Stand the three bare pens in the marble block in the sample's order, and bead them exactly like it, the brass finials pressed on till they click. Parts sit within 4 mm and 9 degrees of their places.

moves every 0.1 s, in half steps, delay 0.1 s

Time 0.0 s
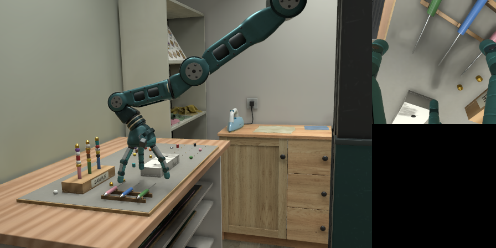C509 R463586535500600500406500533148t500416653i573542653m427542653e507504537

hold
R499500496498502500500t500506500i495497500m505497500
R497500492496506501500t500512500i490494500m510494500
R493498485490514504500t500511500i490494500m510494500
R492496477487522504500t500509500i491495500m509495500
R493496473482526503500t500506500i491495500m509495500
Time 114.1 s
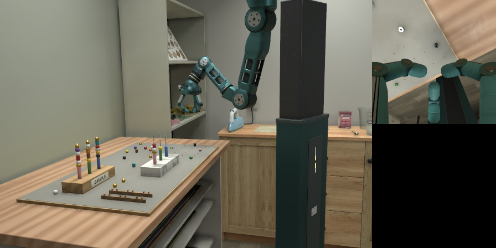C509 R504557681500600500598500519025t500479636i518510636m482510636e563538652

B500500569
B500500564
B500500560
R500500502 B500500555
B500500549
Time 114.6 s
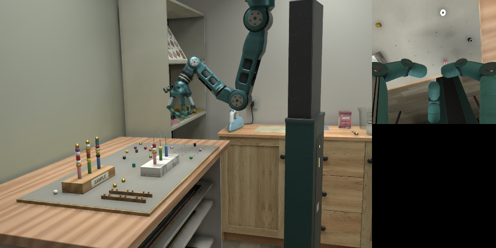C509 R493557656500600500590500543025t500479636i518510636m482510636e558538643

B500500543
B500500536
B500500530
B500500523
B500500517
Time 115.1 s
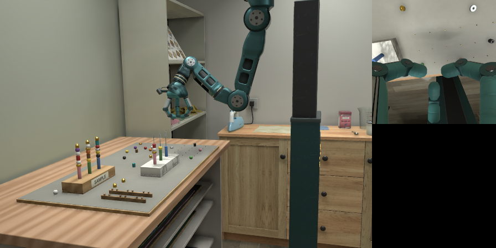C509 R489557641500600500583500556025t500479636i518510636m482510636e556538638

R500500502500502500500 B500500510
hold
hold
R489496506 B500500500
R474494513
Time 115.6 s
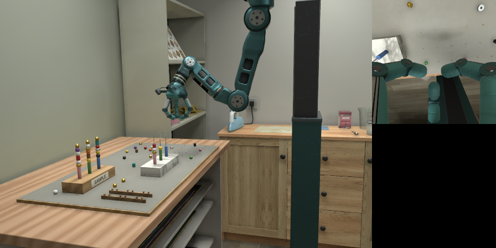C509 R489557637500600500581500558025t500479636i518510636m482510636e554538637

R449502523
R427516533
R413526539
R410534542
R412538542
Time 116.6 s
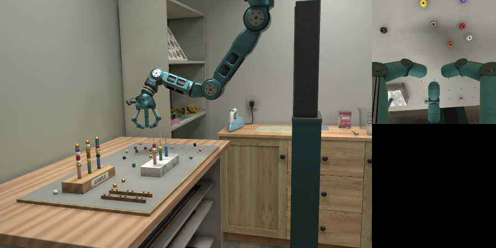C509 R451570655501600500581500558025t500479636i518510636m482510637e527524647

R449542523
R474530513
R489516506
hold
hold
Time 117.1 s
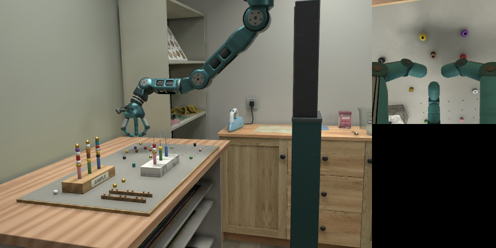C509 R439580660500600500581500558025t500479636i518510636m482510637e516514651

hold
R500502498
R500512498e500510498
R500526500e500528500
R500540500e500542500
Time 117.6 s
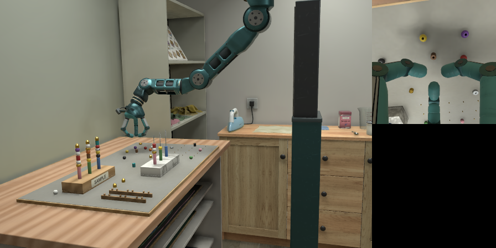C509 R439582660500600500581500558025t500479636i518510636m482510637e516517651

R500546500e500546500
R500542500e500544500
R500530500e500534500
R500514500e500518500
hold
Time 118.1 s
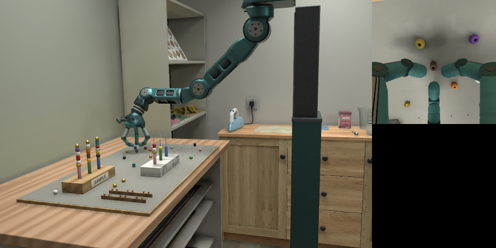C509 R439591660500600500581500558025t500479636i518510636m482510637e516526651

hold
hold
hold
R500512500
R500522498
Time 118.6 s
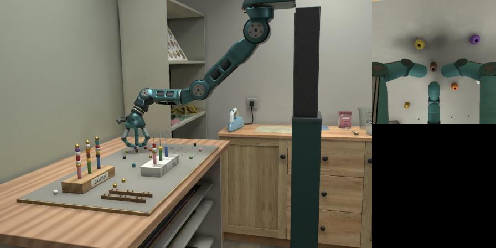C509 R439592660500600500581500558025t500479636i518510636m482510637e516526651

R500528498
R498526500
R498522500
R500514500
R500508500
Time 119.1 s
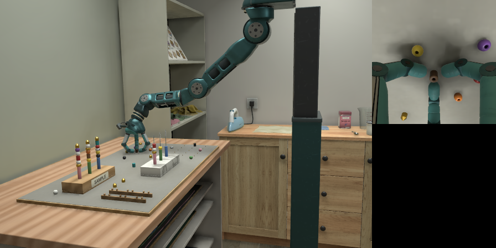C509 R439598660500600500581500558025t500479636i518510636m482510637e514524651

R500502500
hold
Rt500503500i498499500m502499500
Rt500505500i496498500m504498500
Rt500505500
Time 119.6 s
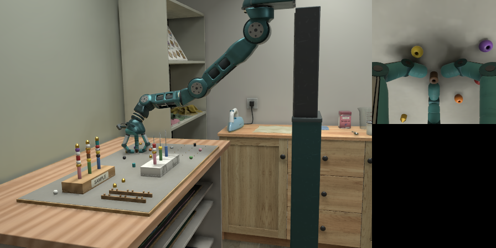C509 R439599660500600500581500558023t500481636i517510636m483510636e514524651

Rt500504500i496498500m504498500
Rt500504500i496498500m504498500
Rt500504500i496498500m504498500
Rt500504500i496498500m504498500
Rt500499500i499500500m501500500
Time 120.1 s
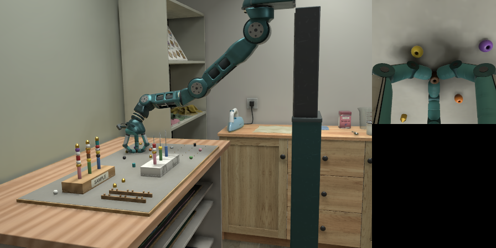C509 R439599660500600500581500558010t500488637i512507637m488507637e514524651

Rt500501499i497499498m503498498
Rt500503497i495497496m505497496
Rt500505497i493496495m507496495
Rt500504497
Ri494497496
hold
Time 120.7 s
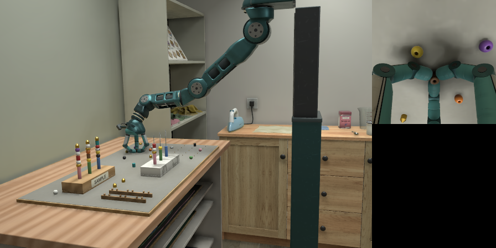C509 R439599660500600500581500558008t500488635i511506636m489506636e514524651

hold
R500494500
R502484498
R505470491
R509458480502498498500
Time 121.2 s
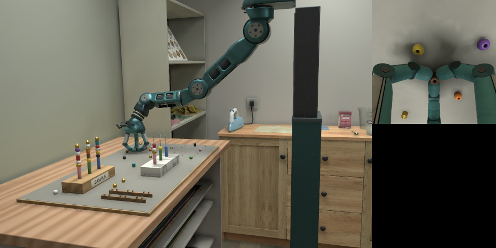C509 R439596660500600500581500558008t500488635i511506636m489506636e515525651

R521448458502496498500
R533442433500494500500
R541444418500494500500
R542446414500494500500
R544448413500494498500
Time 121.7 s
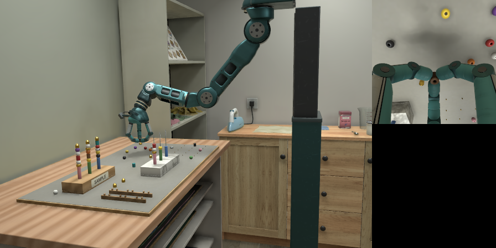C509 R446582645499600501579500562008t500488635i511506636m489506636e523534643

R544450411500494498500
R542454412500494498500
R543456409500494498500
R544456411498494498500
R543456409498492498500
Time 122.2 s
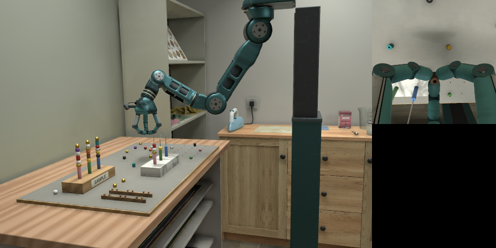C509 R458569621500600501575500566008t500488635i511506636m489506636e530540633

R543460409500492498500
R543462409500494500500
R543464409500494500500
R542470416
R531482434500496498500
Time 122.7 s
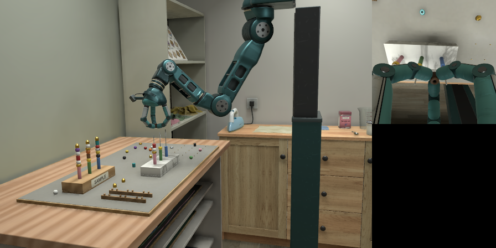C509 R469559597500600501571500571008t500488635i511506636m489506636e533541623

R521492458
R509496480
R501500496498500500500
hold
hold
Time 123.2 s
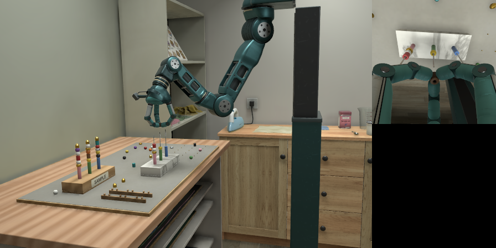C509 R473557589500600500570500572008t500488635i511506636m489506636e534541618

R498508500
R498518498
R498524500
R500524500
R500520500
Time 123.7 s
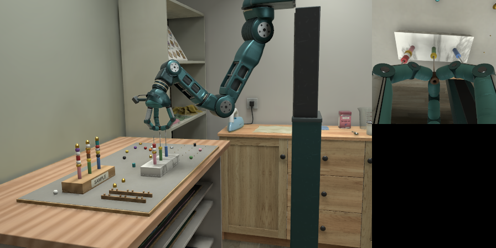C509 R473561589500600500570500571008t500488635i511506636m489506636e535542618

R500512500
hold
R500502500t500502499i494496495m506496495
hold
hold
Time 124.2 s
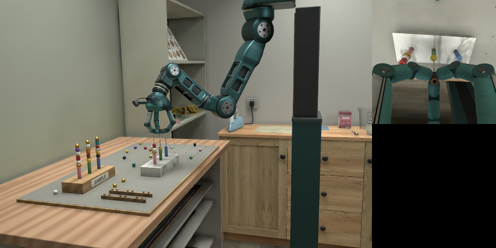C509 R473563588500600500570500572008t500488635i511506636m489506636e537543619

R500514500
R500530500
R500548500
R500558500
R500548500
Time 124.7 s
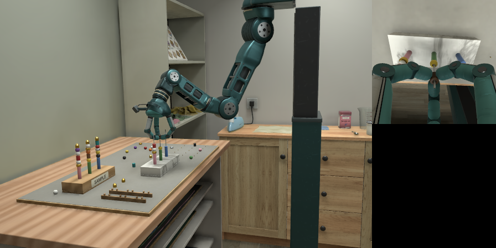C509 R473571588500600500570500571008t500488636i511506636m489506636e539544620

R502528500i496497497m504497497
R500510500t500501500i498499499m502499499
Rt500499500i501500500m499500500
R500500500t500498500i501501500
Rt500498500i502501500m498501500
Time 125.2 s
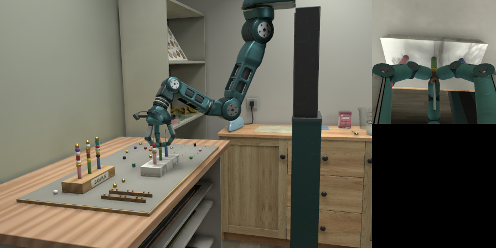C509 R473576588500600500570500572010t500487636i512507636m488507636e542545621

Rt500497500i502501500
Rt500494500i505503500m495503500
Rt500494500i505503500m495503500
hold
hold
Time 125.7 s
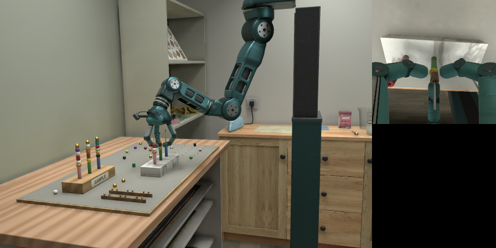C509 R473576588500600500570500572022t500480636i517510636m483510636e542545621

hold
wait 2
R500484500
R500464500
R500438500
R498422502
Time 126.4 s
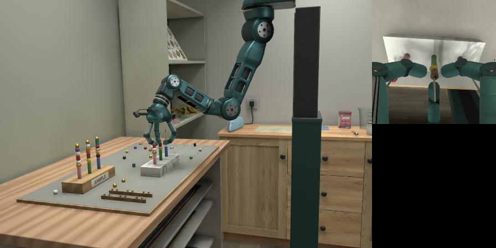C509 R473573588500600500570500572025t500479636i518510636m482510636e541545620

R496430515500504500500
R493450532500512500500
R486476559502518500500
R478500585500522498500
R477520599500526498500
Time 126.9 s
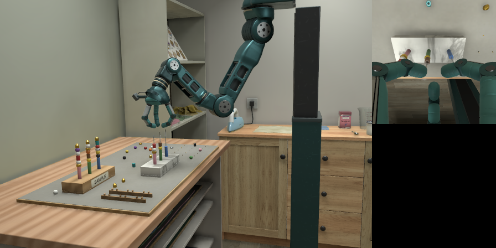C509 R471558595499600500575500566025t500479636i518510636m482510636e534542621

R475530604500528500500
R477534601502528500500
R476538597502528500500
R476542595502528500500
R476544595500528502500
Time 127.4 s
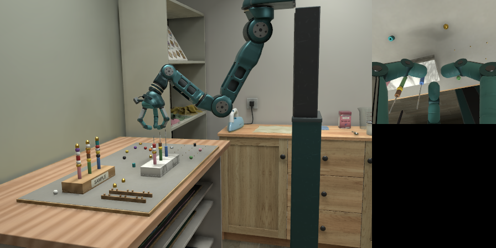C509 R465566622501600500589499545025t500479636i518510636m482510636e536543631

R478546595500528502500
R478548595502528502500
R478548593502528502500
R477552591500528500500
R478554585500526500500
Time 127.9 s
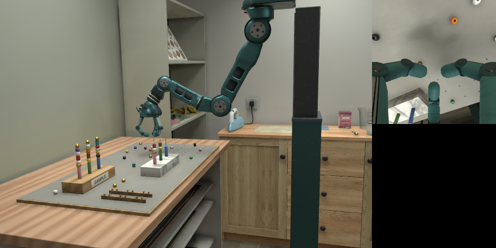C509 R458580650501600500598499518025t500479636i518510636m482510636e536543641

R481556576502522502500
R487546555502516502500
R493534532500512502500
R498516513
hold
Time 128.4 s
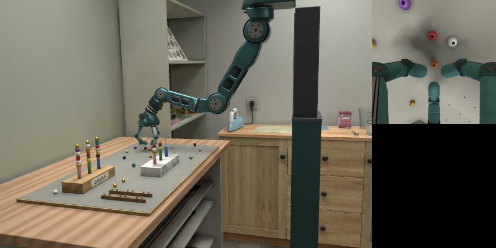C509 R455591665501600499600499502025t500479636i518510636m482510636e534541645

R500500498
hold
R500502498
R500512498
R502522498
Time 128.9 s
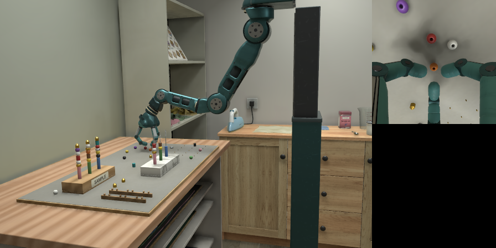C509 R455592665500600500600500501025t500479636i518510636m482510636e535541645

R500526498502500500500
R500526498
R500522500
R500516500
hold
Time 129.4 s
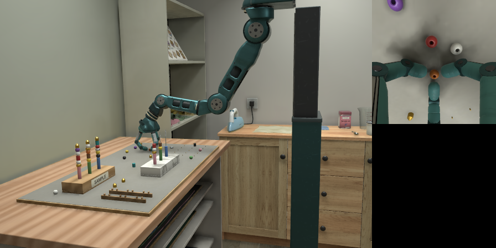C509 R455598665500600501600500501025t500479636i518510636m482510636e535542645

hold
Rt500503501i498499501m502499501
Rt500505501i496498501m504498501
Ri496498500
Rt500504500i495497500m505497500
